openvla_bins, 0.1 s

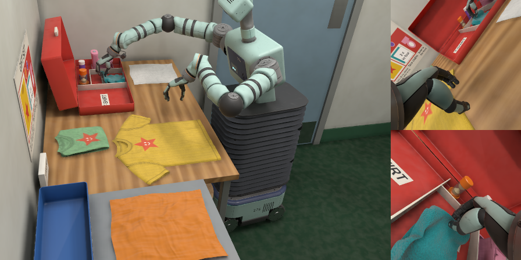R -470 -283 1929, -6 84 54, -96 10 -27, 0, tips 13 35 103, 17 48 104, 3 47 104. L -92 -143 1674, -8 83 55, 99 3 10, 45, tips 12 -10 105, 18 -68 105, 3 -68 105. Base. Camera 1671, 7 -84 -55

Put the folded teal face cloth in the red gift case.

124 131 128 128 128 128 0 128 128 128 128 128 128 128 128 128 128 128 128 128 128 128 145 128 128 128 128 128 128 128 128 128 128 128 128
